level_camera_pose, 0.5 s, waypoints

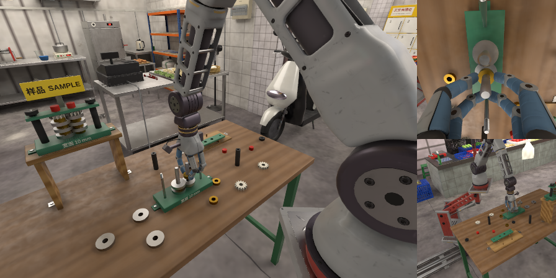R -66 442 567, 1 100 0, -64 1 77, 24, tips 19 -20 147, 18 20 146, -18 8 143, -18 -8 143. Base. Camera 516, -1 49 87, 100 2 0
R483610392501600500436501577024t500500500i500500500m500500500r500500500 B500500500

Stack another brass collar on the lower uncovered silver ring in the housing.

R483615392501600501436500577009t500509497i499488496
